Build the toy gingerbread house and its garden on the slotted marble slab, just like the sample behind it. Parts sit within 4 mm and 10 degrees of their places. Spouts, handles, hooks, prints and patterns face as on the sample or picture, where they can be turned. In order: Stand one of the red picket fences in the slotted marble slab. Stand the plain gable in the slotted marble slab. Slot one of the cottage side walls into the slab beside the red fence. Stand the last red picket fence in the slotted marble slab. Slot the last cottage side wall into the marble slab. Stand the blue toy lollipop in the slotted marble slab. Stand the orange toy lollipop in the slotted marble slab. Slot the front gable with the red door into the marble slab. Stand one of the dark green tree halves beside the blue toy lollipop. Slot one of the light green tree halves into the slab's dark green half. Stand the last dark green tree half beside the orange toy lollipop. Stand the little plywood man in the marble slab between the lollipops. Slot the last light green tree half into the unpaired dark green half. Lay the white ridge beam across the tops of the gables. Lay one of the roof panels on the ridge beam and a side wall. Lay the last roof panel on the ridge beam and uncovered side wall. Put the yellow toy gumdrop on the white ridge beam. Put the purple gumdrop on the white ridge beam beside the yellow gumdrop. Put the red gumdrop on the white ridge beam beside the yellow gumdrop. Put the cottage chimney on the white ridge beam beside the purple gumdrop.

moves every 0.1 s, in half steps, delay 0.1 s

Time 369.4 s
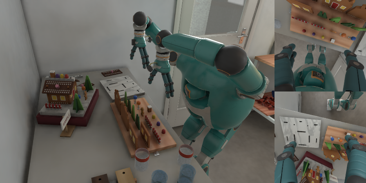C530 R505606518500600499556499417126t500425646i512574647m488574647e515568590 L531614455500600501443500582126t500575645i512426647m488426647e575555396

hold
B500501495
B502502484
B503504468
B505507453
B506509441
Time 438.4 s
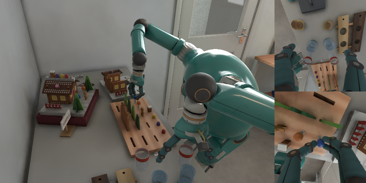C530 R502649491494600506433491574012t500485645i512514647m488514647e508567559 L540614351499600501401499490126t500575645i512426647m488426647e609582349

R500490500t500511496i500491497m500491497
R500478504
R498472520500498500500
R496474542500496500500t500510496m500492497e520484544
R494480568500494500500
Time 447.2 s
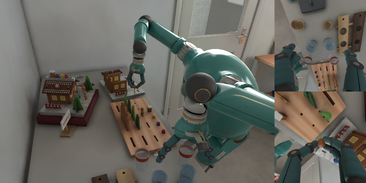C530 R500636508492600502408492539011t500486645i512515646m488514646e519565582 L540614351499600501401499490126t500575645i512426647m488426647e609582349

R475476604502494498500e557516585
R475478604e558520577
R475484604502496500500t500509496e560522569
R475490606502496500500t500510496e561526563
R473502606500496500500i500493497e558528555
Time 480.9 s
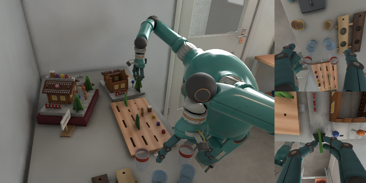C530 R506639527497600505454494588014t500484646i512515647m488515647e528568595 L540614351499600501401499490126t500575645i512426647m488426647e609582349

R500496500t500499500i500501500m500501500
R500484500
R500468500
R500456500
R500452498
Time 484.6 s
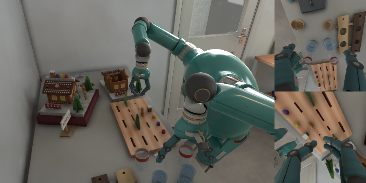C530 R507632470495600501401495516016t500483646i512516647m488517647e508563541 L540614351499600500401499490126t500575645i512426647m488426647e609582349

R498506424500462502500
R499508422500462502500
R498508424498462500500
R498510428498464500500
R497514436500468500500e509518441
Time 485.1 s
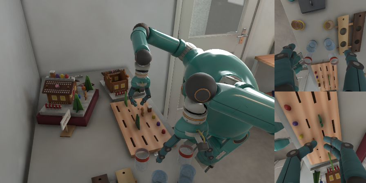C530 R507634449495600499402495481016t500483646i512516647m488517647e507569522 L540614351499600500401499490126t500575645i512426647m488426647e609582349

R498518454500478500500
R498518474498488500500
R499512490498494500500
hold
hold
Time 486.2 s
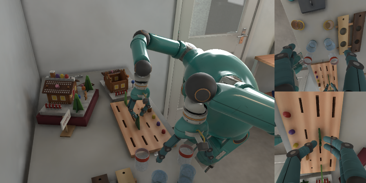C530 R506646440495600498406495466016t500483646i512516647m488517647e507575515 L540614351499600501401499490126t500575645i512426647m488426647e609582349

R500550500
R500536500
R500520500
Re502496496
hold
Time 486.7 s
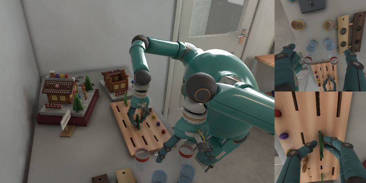C530 R506653440495600498406495466016t500483646i512516647m488517647e506579514 L540614351499600501401499490126t500575645i512426647m488426647e609582349

Rt500505500i500495500m500496500
Rm500495500
Rt500505500i500495500m500495500
Rt500505500i500494500m500495500
Rt500505500i500494500m500495500
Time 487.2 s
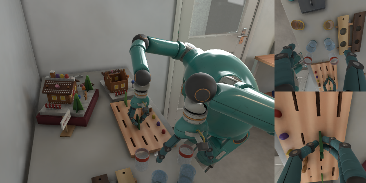C530 R506653440495600498406495466005t500489646i512511647m488512647e507579514 L540614351499600501401499490126t500575645i512426647m488426647e609582349

Rt500505500i500494500m500495500
Rt500502499i500498499m500499499
Rt500506497i500495497m500496498
Rt500510495i500492496m500493497
Rt500512494i500491496m500491496
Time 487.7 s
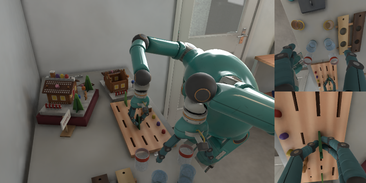C530 R506653440495600498406494466001t500490646i512509647m488510647e507579514 L540614351499600501401499490126t500575645i512426647m488426647e609582349

R500498500
R500486500i500491496
R500472502
R499450506
R497434516
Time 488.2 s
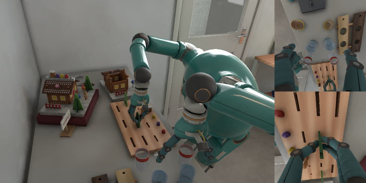C530 R506644441495600498406494466001t500491645i512509647m488509646e507576516 L540614351499600501401499490126t500575645i512426647m488426647e609582349

R492426542
R488426565
R487440585502498500500e497462584
R484454597e500466596
R483470605500496498500
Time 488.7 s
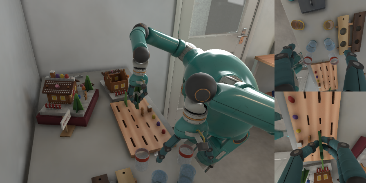C530 R503629459494600498406494465001t500491645i512509647m488509646e507566535 L540614351499600501401499490126t500575645i512426647m488426647e609582349

R483480607
R481484607
R481486607502498500500e517498602
R483488607502496500500e525500603
R483488607e532504601
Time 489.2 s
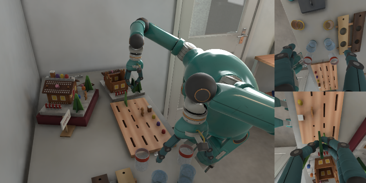C530 R498625488494600497407494463001t500491645i512509647m488509646e510565564 L540614351499600501401499490126t500575645i512426647m488426647e609582349

R483488609502498498500e536508595
R481486607502496498500
R481488607
R481488607500498500500
R483488607500498500500
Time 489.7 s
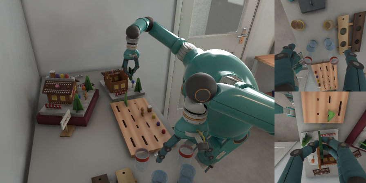C530 R492621520495600497409494460001t500491645i512509647m488509646e521569589 L540614351499600501401499490126t500575645i512426647m488426647e609582349

R483488609502498500500
R481488607502496500500e559510561
R481488607
R483494607
R481504607500498500500
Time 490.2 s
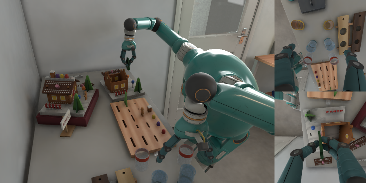C530 R488618546495600497409494458001t500491645i512509647m488509646e537574606 L540614351499600501401499490126t500575645i512426647m488426647e609582349

R481522603502496500500
R484542595
R487566579500498500500
R491584561500498500500
R495592538
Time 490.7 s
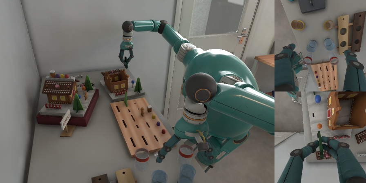C530 R483632570495600497410494456001t500491645i512509647m488509646e548579613 L540614351499600501401499490126t500575645i512426647m488426647e609582349

R498588520
R499568508
R500546502
R500522500
R500506500
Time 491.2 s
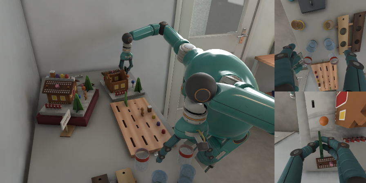C530 R483648573495600497410494456001t500491645i512509647m488509646e549581614 L540614351499600501401499490126t500575645i512426647m488426647e609582349

hold
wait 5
R500502498500502502500
R500502498500504502500
R500504500500506502500
R500506500
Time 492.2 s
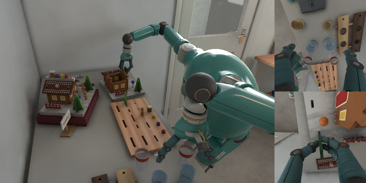C530 R483649572494600497409493458001t500491645i512509647m488509646e549581614 L540614351499600501401499490126t500575645i512426647m488426647e609582349

R500508500
R500510500
R500512500
R500514500
R500512500
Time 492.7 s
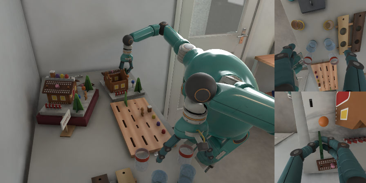C530 R483651572494600497409493459001t500491645i512509647m488509646e549581614 L540614351499600501401499490126t500575645i512426647m488426647e609582349

R500508500
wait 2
Rt500505498i500495498m500496498
Rt500500501i500499500m500499500
Rt500498500i500502500m500501500
Rt500497500i500503500m500503500
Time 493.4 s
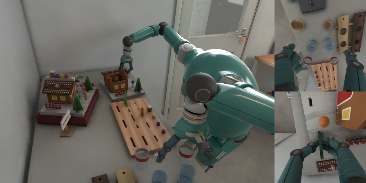C530 R483652572493600497409493459004t500489646i512510647m488510647e549581614 L540614351499600501401499490126t500575645i512426647m488426647e609582349

Rt500497499i500504500m500504500
Rt500495500i500505500m500506500
Rt500496500m500503500
Rm500502500
hold
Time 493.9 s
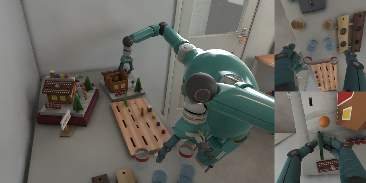C530 R483653572494600497409493459014t500484646i512515647m488515647e549581614 L540614351499600501401499490126t500575645i512426647m488426647e609582349

hold
R500492500
R500478500
R500456500
R498432500
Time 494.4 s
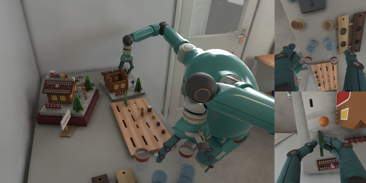C530 R483646572493600497409493459014t500484646i512515647m488515647e550581615 L540614351499600501401499490126t500575645i512426647m488426647e609582349

R501416492t500499500i500501500
R504408478
R510418457
R516438431500502498500
R524462412e464482477
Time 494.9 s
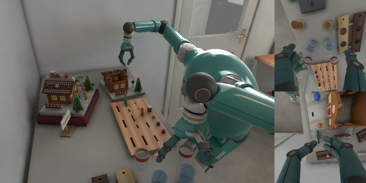C530 R485626563494600497409493459016t500483646i512516647m488515647e546578612 L540614351499600500401499490126t500575645i512426647m488426647e609582349

R526480402500502500500e458478470
R527494400500502500500
R527506398
R525512398498502498500
R525512400498504500500e446482449
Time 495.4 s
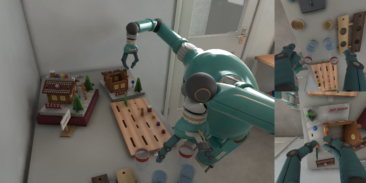C530 R493625534494600498408494461016t500483646i512516647m488515647e533574603 L540614351499600500401499490126t500575645i512426647m488426647e609582349

R527514400
R527512400500502500500
R527512400
R525512400498502500500
R525512400498502500500e453484418
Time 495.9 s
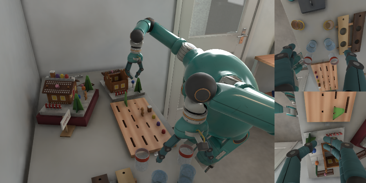C530 R501629506494600498407494463016t500483646i512516647m488515647e518570584 L540614351499600500401499490126t500575645i512426647m488426647e609582349

R527514400e457482410
R527514400500502500500e460490406
R525514400498504500500e466494403
R525518400e472498401
R526522402500502500500e478500400
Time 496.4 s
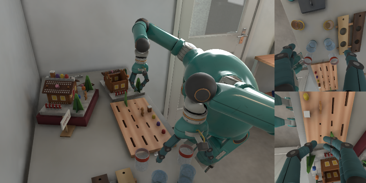C530 R507632482495600498406494465016t500483646i512516647m488515647e508567558 L540614351499600500401499490126t500575645i512426647m488426647e609582349

R524528410e484506404
R521534419e489512415
R515536441498502500500e491518439
R509536469e493518469
R503526490e495514488
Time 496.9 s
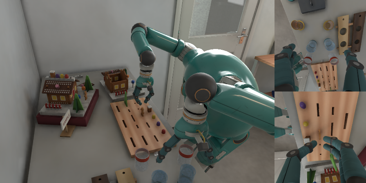C530 R512641464495600498406495467016t500483646i512516647m488515647e505570538 L540614351499600501401499490126t500575645i512426647m488426647e609582349

R500512498e499506494
Re500500500
hold
hold
hold
R500520500
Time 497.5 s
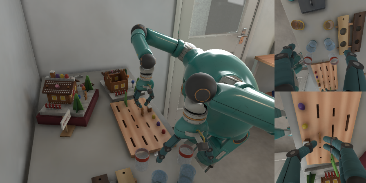C530 R512643463495600498406494467016t500483646i512516647m488515647e504571537 L540614351499600501401499490126t500575645i512426647m488426647e609582349

R500540500
R500548500
R500540500
R500524500
hold
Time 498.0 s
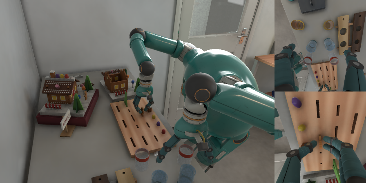C530 R512653463495600498406495467016t500483646i512516647m488515647e502576536 L540614351499600501401499490126t500575645i512426647m488426647e609582349

hold
Rt500505500i500495500m500496500
Ri500494500m500495500
Rt500505500
Rt500505500i500494500m500495500
Rt500505500i500494500m500495500
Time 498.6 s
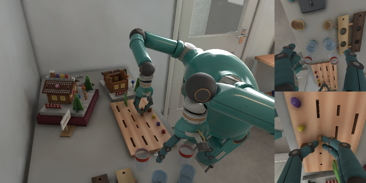C530 R512653463495600498406494467004t500489646i512510647m488510647e502576536 L540614351499600501401499490126t500575645i512426647m488426647e609582349

Rt500505500i500494500m500495500
Rt500503499i500497499m500498499
Rt500507496i500495496m500495497
Rt500511494i500492495m500493496
Rm500492496
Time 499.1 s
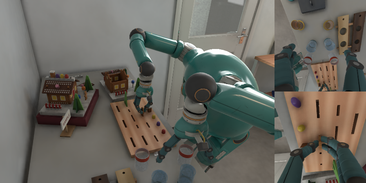C530 R512652463495600498406494467001t500490645i512508646m488509646e502576536 L540614351499600501401499490126t500575645i512426647m488426647e609582349

Rt500511495i500491497
R502488500m500492497
R500476504
R496466522500498500500i500491496
R492462545e508474551
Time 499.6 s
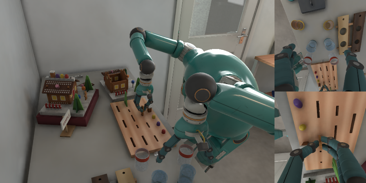C530 R512647466495600498406494466001t500490645i512508647m488509646e503574539 L540614351499600501401499490126t500575645i512426647m488426647e609582349

R488460571500498500500e512474577
R487460587500496500500e516480596
R486460595500496498500e523482602
R484460597500496498500
R484464599502496500500
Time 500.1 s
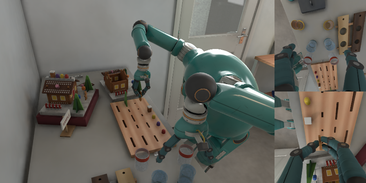C530 R508636490495600497407494463001t500490645i512508647m488509646e508568564 L540614351499600501401499490126t500575645i512426647m488426647e609582349

R484468599502496500500
R486466597
R484466599502496500500
R484466599502496500500
R484466599
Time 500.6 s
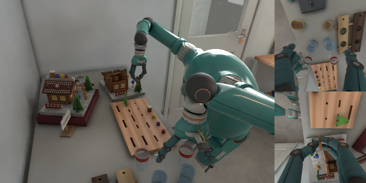C530 R503627517495600497409494460001t500490645i512508647m488509646e522570590 L540614351499600501401499490126t500575645i512426647m488426647e609582349

R484472599500496498500e568508574
R484480599
R484498599502496500500
R484520597502496500500
R487550581502496500500
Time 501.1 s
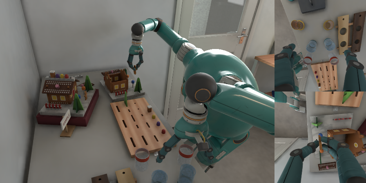C530 R499625542495600497410494457001t500490645i512508647m488509646e540575608 L540614351499600501401499490126t500575645i512426647m488426647e609582349

R491574561
R495586538
R498582520
R499564508500498500500
R500542502
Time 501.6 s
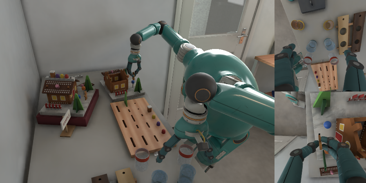C530 R497646552495600498411495455001t500490645i512508647m488509646e545580612 L540614351499600501401499490126t500575645i512426647m488426647e609582349

R500522500
hold
hold
R500498498
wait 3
R500500500500502502500
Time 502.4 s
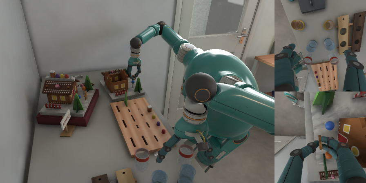C530 R497648551495600497411495455001t500490645i512508647m488509646e545580612 L540614351499600501401499490126t500575645i512426647m488426647e609582349

R500500500500504504500
R500500500500506504500
R500502500
R500506500500502502500
R500508500
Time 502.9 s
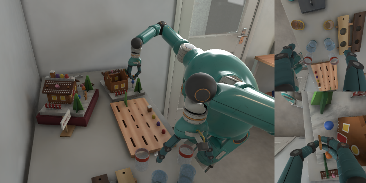C530 R497649551492600497410492458001t500490645i512508647m488509646e546580613 L540614351499600501401499490126t500575645i512426647m488426647e609582349

R500510500
R500512500
R500514500
R500512500
R500508500
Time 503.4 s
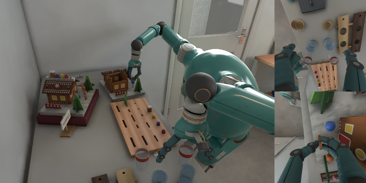C530 R497652551492600497409492458001t500490645i512508647m488509646e545581613 L540614351499600501401499490126t500575645i512426647m488426647e609582349

hold
hold
Rt500505498i500496498m500495498
Rt500499500i500499500m500499500
Rt500498500i500501500m500502500
Rt500497500i500503500m500503500
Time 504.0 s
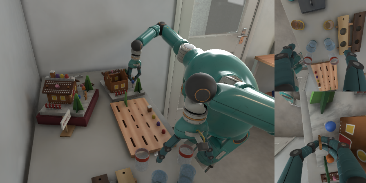C530 R497652551492600497409492458003t500489646i512509647m488510647e545581613 L540614351499600501401499490126t500575645i512426647m488426647e609582349

Rt500497500i500504500m500504500
Rt500495500i500506500m500505500
hold
Rt500498500
hold
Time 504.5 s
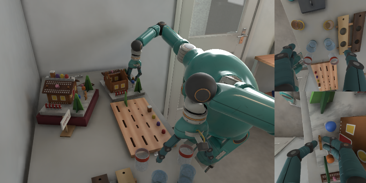C530 R497652551492600497409492458014t500484646i512515647m488515647e545581613 L540614351499600501401499490126t500575645i512426647m488426647e609582349

hold
R500492500
R500478500
R500456498t500499500
R498432496500502500500
